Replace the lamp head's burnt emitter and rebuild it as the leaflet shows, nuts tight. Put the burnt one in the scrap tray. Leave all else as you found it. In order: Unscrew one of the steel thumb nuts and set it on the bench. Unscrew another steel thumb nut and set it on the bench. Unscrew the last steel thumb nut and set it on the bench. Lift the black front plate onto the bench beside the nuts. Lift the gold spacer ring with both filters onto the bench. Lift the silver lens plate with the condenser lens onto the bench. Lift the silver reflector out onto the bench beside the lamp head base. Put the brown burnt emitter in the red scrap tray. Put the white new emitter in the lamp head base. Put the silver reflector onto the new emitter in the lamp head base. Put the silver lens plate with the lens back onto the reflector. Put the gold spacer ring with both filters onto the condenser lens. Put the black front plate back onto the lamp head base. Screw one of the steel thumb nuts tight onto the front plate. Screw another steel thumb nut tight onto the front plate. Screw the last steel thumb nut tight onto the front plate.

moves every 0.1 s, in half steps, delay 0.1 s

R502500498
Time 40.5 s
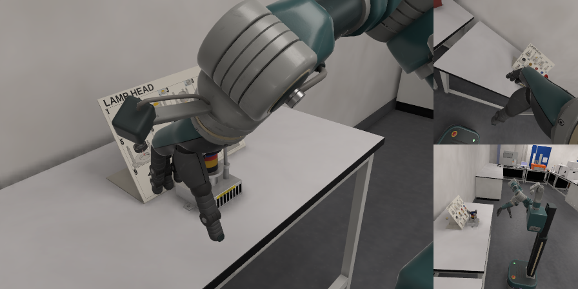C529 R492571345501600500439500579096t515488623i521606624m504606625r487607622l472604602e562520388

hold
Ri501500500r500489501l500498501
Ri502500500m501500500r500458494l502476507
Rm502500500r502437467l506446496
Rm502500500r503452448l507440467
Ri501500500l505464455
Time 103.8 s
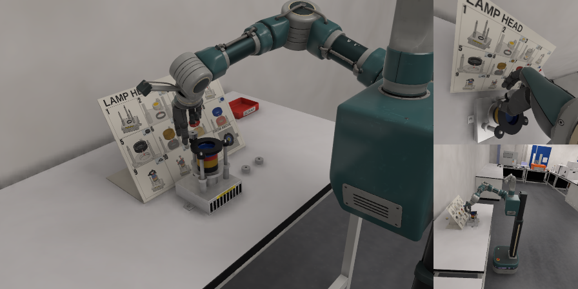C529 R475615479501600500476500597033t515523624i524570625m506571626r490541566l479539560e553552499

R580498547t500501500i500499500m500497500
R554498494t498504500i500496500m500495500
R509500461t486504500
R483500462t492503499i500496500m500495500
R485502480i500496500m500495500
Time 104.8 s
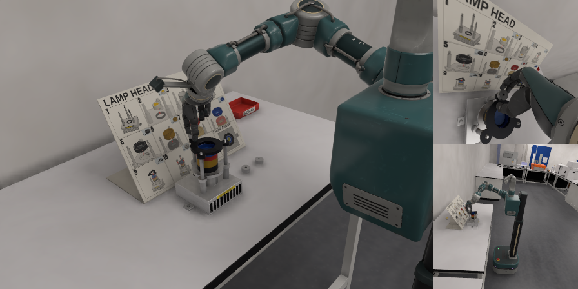C529 R483615481500600500476500597029t515520624i524563626m506563626r490541566l479539560e558552502

R500498496500454500500t502525493i498488495m499487494e533496522
R500498496500424500500i498488496r500500497l501501497
R500496496502404502500t501517495i499490497m499490496r500500497
R500496496500392502500t500511497i499493498m500493497l501500498e583522553
R500496498500390502500t501514496i499491497m500491496r500500497l500500498
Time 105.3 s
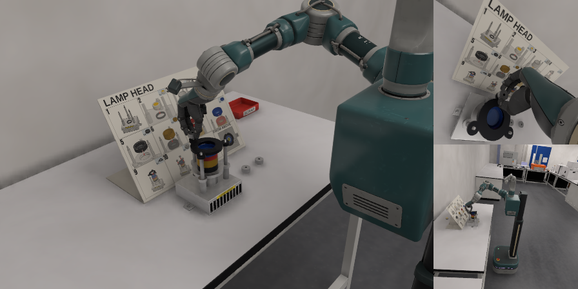C529 R483616481501600500428500569018t516528623i524561625m505560625r490541561l479540555e572554512

R502496498500396502500t501517495i498490497m500490496l500500498
R502496498500402502500t501519494i498489496m500489495r500501497l500500498e551524526
R500496498500408502500t500519494l500501498
R500496500500412502500t500522493i497485495m500485494
R500496500500414502500r499501499l500501499e497564512
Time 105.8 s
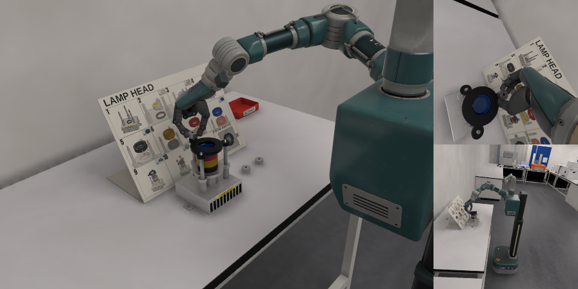C529 R483616481501600500401501489018t516528623i524561625m505560625r490541557l479540552e583562518

R500496500500410500500e481576506
R500498502500406500500
R500498502500400500500i498485495r500501499l500501499
R500498502500394500500
R500498502500390500500t497522492r500501499
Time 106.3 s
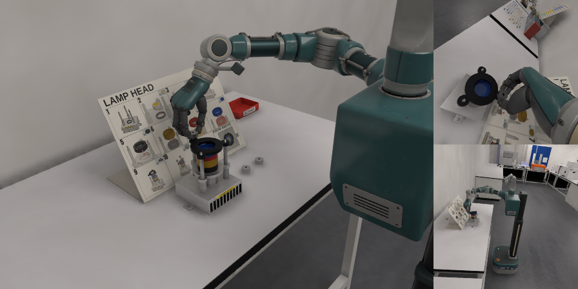C529 R483615481500600500440500420017t518529623i524562626m505560626r490542556l478542551e573577516

R500500500500388500500
R502500500502388498500
R502500500502388498500
R500500500502402498500e415470428
R500500500502424498500e441462441
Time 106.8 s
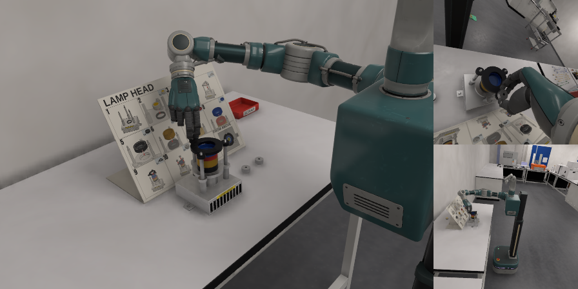C529 R483615481499600499531499405017t516529623i524562626m506560626r490543556l478542551e550577502

R500498500504454500500t498520493i497484494
R500496500e484480482
Re493484493
R500496500502500498500
Rt501520493m500483492
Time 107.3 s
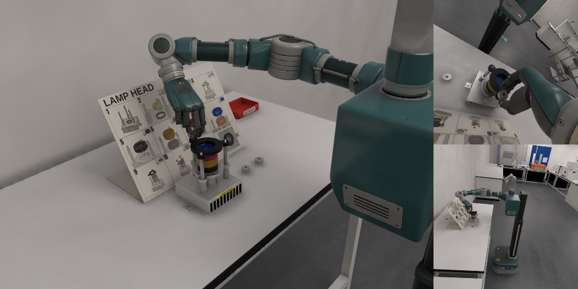C529 R483615481499600499556500417017t514529623i525561626m506561626r490543556l478542551e546572497

hold
hold
R502476504502504500500
R505458507502508500500
R516460516502514500500
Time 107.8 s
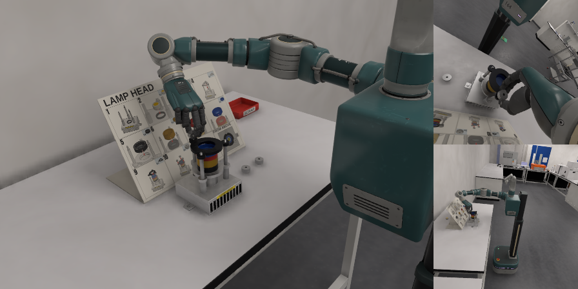C529 R483612481499600499555500417017t514527623i525559625m507560626r490543556l478542551e547570498

R531484524502520498500t502517495i498492497m499489495
R545518541500532500500t502517496m499490495
R552548550500546500500e583526569
R557568558498558500500t502519495m499489495e603536572
R559572559498566500500t503522493i497491497m499488494e617540567
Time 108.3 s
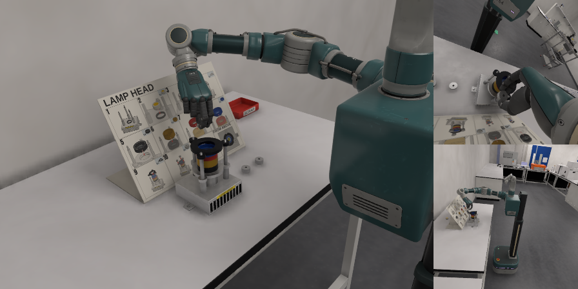C529 R492615491500600500531500405018t514526624i525559625m507559625r490543556l478542551e564574512

R561574559500572500500t503524492i497489496m499487493e622540558
R559572557500574500500t503525491
R559574557500572500500
R557574558498568500500
R550582550500562500500e596530513
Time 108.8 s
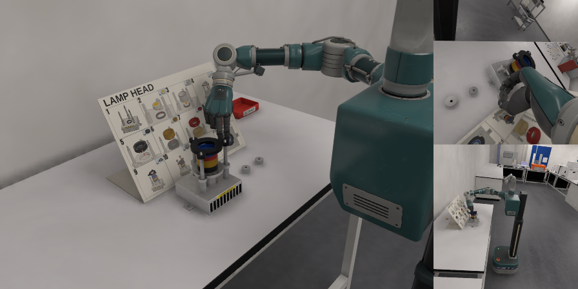C529 R507634506500600500469500405018t515527624i524559625m507559625r490543556l478542551e595583523

R539584540500552502500t503521493i497489496m498488494e579528505
R525574523500536502500t503518495i498491497m499489495e548526500
R513558510500520500500t503521494i498490496m499488494e520520500
R504530502502508500500t502523493i498488496m500487494e506512499
R500510498t501517496i498491497m499490496e500504500
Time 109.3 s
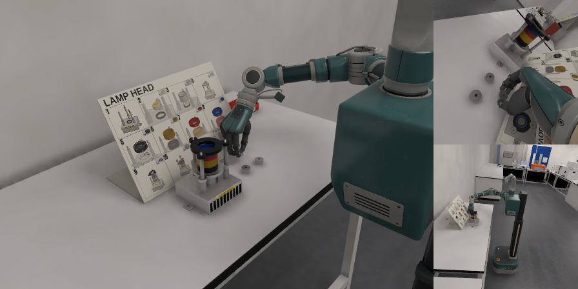C529 R515652514499600500439499421018t516527624i524559625m506559625r490543556l478542551e606589523

Rt501518495e498500500
R500498496500500500500t501517495
hold
R500504498
R500516498
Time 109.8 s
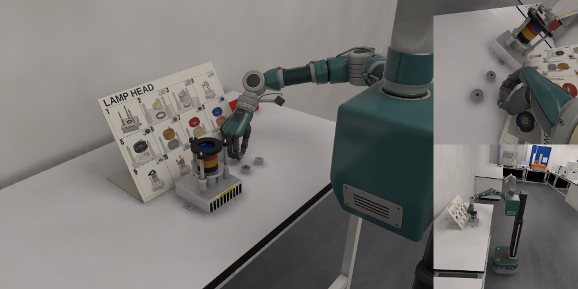C529 R514653514499600500439499421018t516526624i524559625m505558625r490543556l478542551e606588523

R502518498
R500510496
R500502498500500500500
hold
R502500498
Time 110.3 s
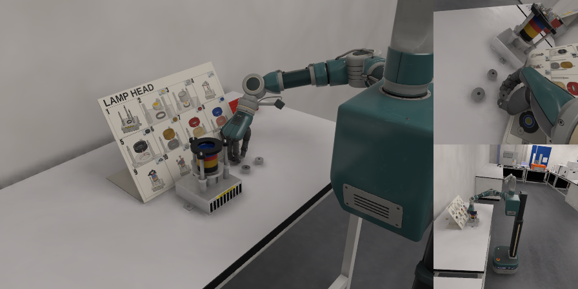C529 R514655514499600500439499421018t516526624i524559625m505558625r490543556l478542551e606590523

Rt500513497i498493498m500493497
Rt500504499i499498499m500498499
R500498498t500499500i500501500m500501500
Rt500499500m500501500
Rt500498500i500502500m500501500
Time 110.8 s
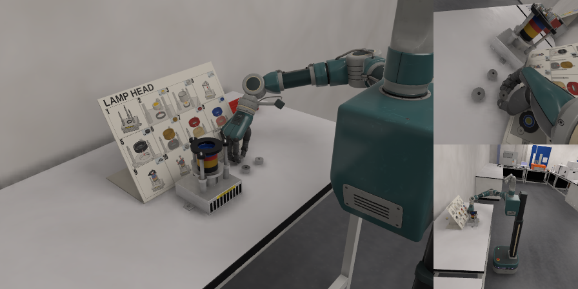C529 R514655514499600500439499421021t516525624i524561626m505560626r490543556l478542551e606590523

Rt500498500i500502500m500502500
R500494496t500497500i500502500m500503500
R500476496500502500500t500493500i500510500m500512500r500499504l500499503
R500452496500504500500t500489501i500515500m500516500
R499432492500512500500t499485501i500518500m501518500r500497504l501498506
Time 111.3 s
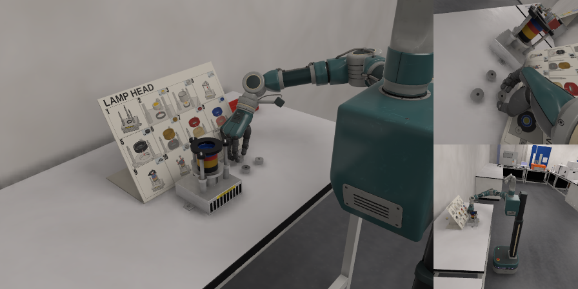C529 R514651514499600500438499422040t516517624i524572626m505572626r490542559l478541553e606588523

R494422487500520500500t499484500i500518500m501517500r500499505l501499503
R489420477500528500500t500483500i500517500m501517500r500499505l500500503e516460502
R484424470500532500500t500483499i499517500m500517500r500500504l500500502e512456503
R481428460500536500500m500512499
R478434452500538500500t500497499i500505499
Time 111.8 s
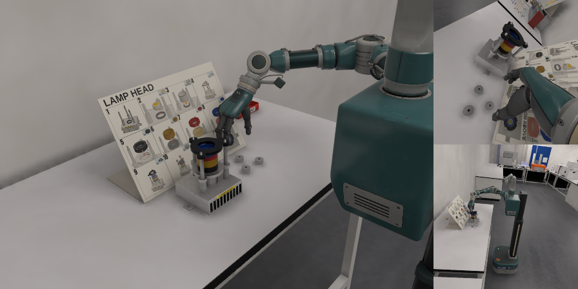C529 R512634510499600500423500436091t515492624i524599626m506597626r490540565l478540558e610580524

R471440445500542500500t500501500r500500501l501500501
R466446438498544500500m500501500
R466452434498544500500i500501500e479452496
R466454432500544500500l500499501e469446494
R465456430500544500500e459446491
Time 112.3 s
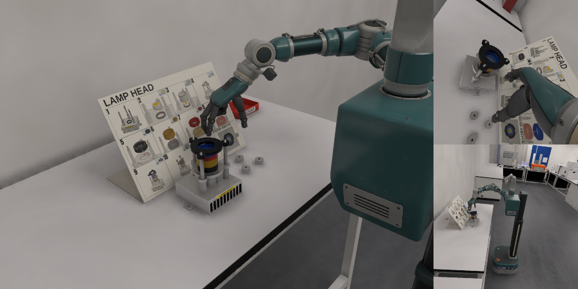C529 R504619494500600500404500472095t515492624i524602625m506601625r490540566l479539559e606566523

R465458430498544500500e450450488
R466458432498540500500
R466462434500536500500
R469474439500530500500
R474490447498522500500
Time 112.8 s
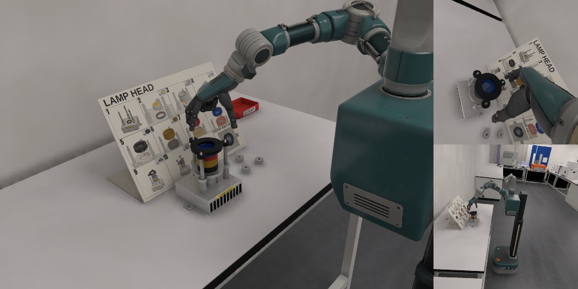C529 R495610478500600501400500505095t515492624i524602625m506601625r490540566l479539560e592555519

R481514460498516500500
R489534473500512500500e467502492
R494548485500508498500e478514499
R497548492e486518502
R500532496
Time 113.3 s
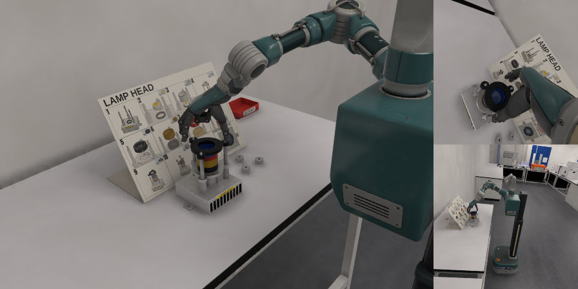C529 R492618472501600500401501514095t515492624i524602625m506601625r490540566l479539560e584556517

R502512496
R502500496
hold
hold
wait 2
R500500500
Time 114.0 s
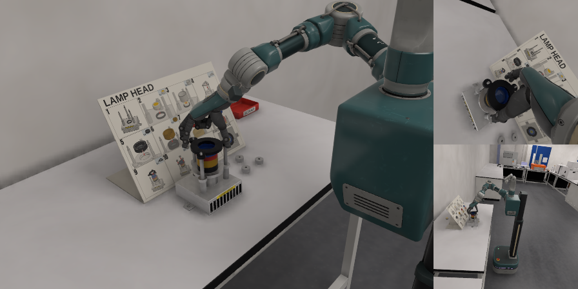C529 R492619472500600500401501514095t515492624i524602625m506601625r490540566l479539560e584557517

hold
hold
hold
R499502494t500504500i500497500m500497500
R499504492t500506500i500495500m500495500
R499504492t500506500i500495500m500495500
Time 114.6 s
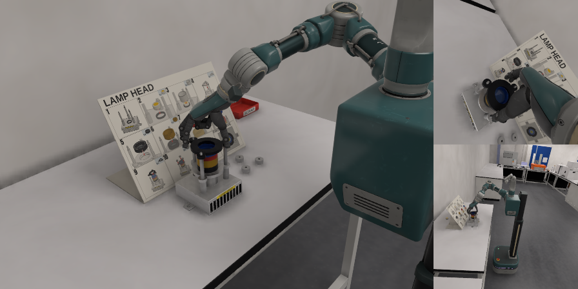C529 R492620472500600500401500514088t515496624i524598626m506599625r490540566l479539560e584557517

Rt500506500i500496500m500495500
Rt500503500i500496500m500495500
Rt500501500i500496500m500495500
Ri500496500m500499500
Ri500495500
Rt500510501i500498500m500497500r500500499l500500499
Rt501519501i499495501m500492500r500500497l501500498
Rt501525500i499491501m500489499l501500497
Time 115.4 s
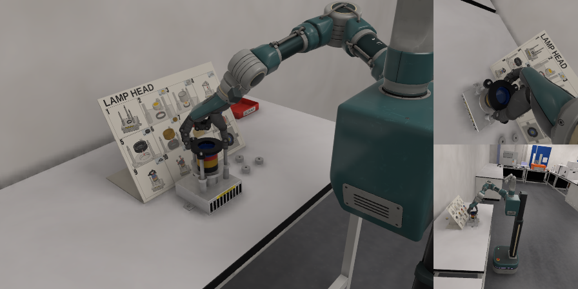C529 R492620472500600500401501514078t515499624i524592625m506593625r490540566l478539559e583557517

Rr500500497
Ri499489500r500500497l501501497
R500494498r500500497
R500482498i499490500r500500497l500500498
R500470498r500500497l500500498
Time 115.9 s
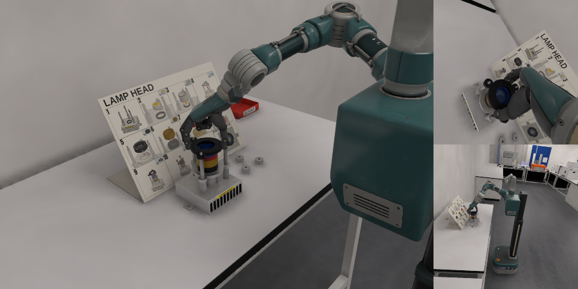C529 R492620472501600500401501514076t515501624i524591625m506593625r490540561l479540555e584556517

R502464498
R506460503r500501498l500501498
R511456511
R523462527
R540484548r500501499l500501499e564502515
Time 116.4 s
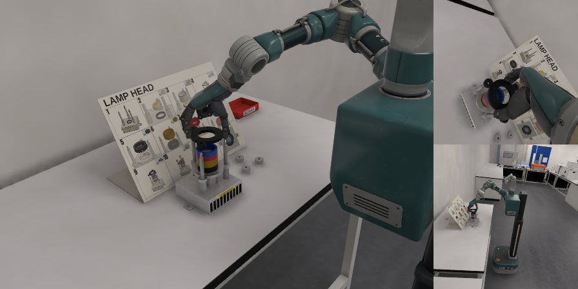C529 R494610474500600500401500514076t515501624i524592625m506593625r490541558l479540552e589553517

R556510564e581518519
R565526575e593530519
R566536579r499501499e597540517
R566542579e596542511
R561550573502500500500e587540504
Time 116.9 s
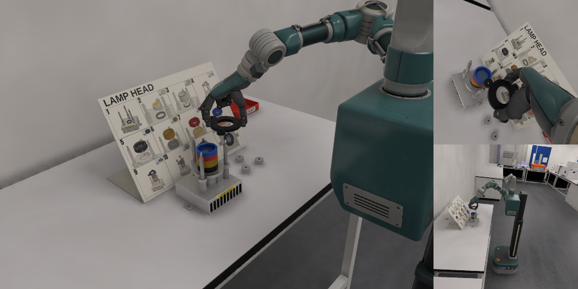C529 R508615492500600499401500514076t515501624i524592625m506593625r490542556l478541551e611560521

R556558566
R547570555
R535582542
R523592527
R514602512
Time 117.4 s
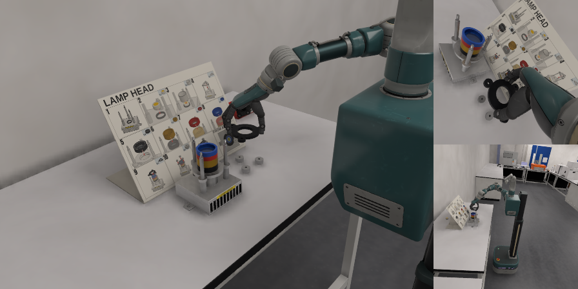C529 R520632507500600500401500514076t515501624i524592625m506593625r490542556l478541551e625571521

R507592505e492534503
R502574500e488522503
R500544498
hold
hold
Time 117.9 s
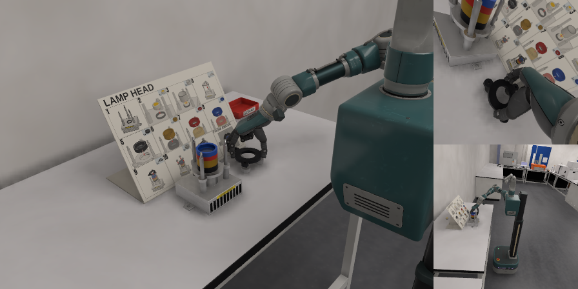C529 R521651508500600500401500514076t515501624i524592625m506593625r490542556l478541551e623577522

hold
R500498496
R500500496
R500510496
R500520498
R500518498
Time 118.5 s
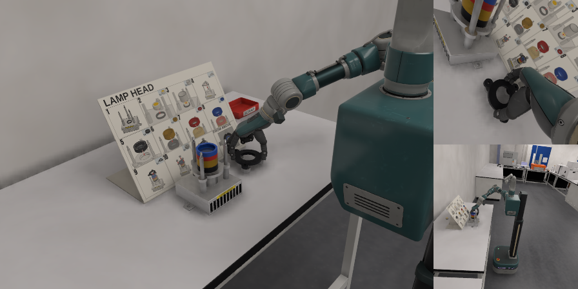C529 R521652508500600500401500514076t515501624i524592625m506593625r490542556l478541551e622578522

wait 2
Rt501517501i499492501m500492500r500501500
Rt500506500i500497500m500497500
R502498498t500499500i500501500m500501500r500499500
Rt500499500i500501500m500501500r500499500
Rt500499500i500502500m500502500
R500496496t500498500i500502500m500502500
R500474496t500495500i500506500m500505500r500500501l500499501
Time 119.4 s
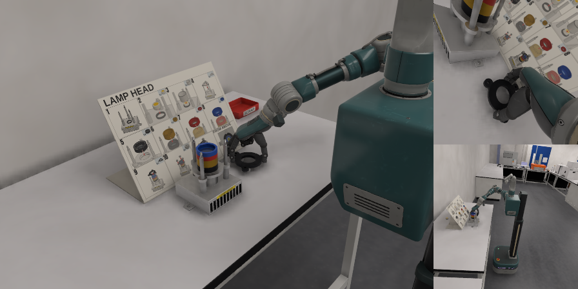C529 R522653508500600500401500514081t515499624i524594625m506595625r490542556l478541551e622578522

R497444492t500494500i500507500m500506500r500499502l501498503
R488416481502500500500r500499506l501499505
R474402465506500499500t500505500i500496500m500496500r500499509l501499507
R457406445508500501500t500512500i500489500m500489500e456454503
R445418430510500501500t500512500i500489500m500488500r500500503e434450504
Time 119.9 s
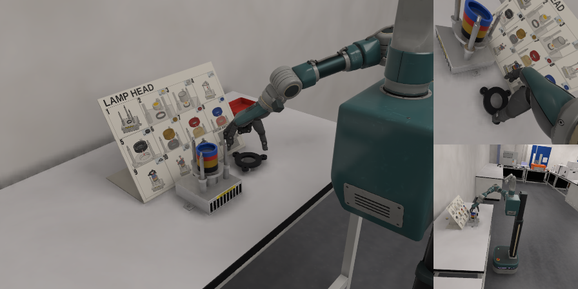C529 R518636504500600502401500514086t515496624i524597626m506597625r490540564l479539558e619570522

R440426423510500501500t500503500i500499500m500498500e417452500
R440428419512500501500t501510500i499495500m500495500r500500498l500500499e407452493
R440428419512500501500t500502500i500499500m500499500r500501500l500500501e404448485
R440432419512500501500t500509500i500496500m500495500r500500499l500500499e403446477
R441440424510500501500t500498500i500499500m500499500r500500501l500500501e408452473
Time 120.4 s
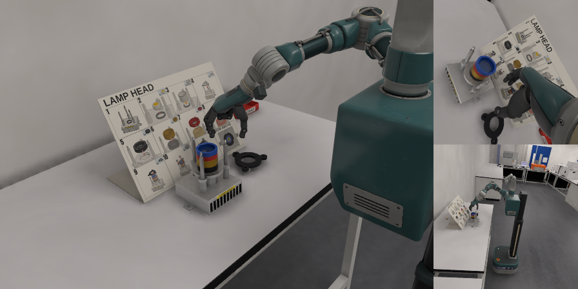C529 R505620488499599511401498514064t515509624i523588626m506588625r490540565l479539559e601560521

R447454430t500497500e416460468
R459488446504500500500m500501500e433482476
R473526461504500500500
R485560480
R495574491
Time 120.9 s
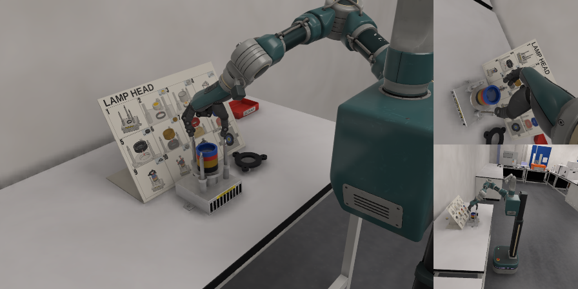C529 R492614472500598518401497514066t515507624i523587626m506587625r490540566l479539560e579554515

R500572496
R502558498500500502500
R502534496e494514501
Re498500498
hold
